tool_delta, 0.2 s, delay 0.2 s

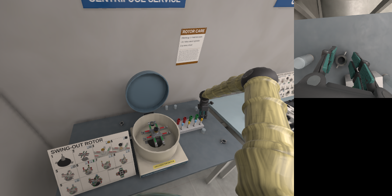R 527 817 780, 20 98 -2, -11 0 -99, 47. Base. Camera 854, 0 62 79, 100 0 0

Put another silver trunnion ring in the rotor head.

R499499508500500500500
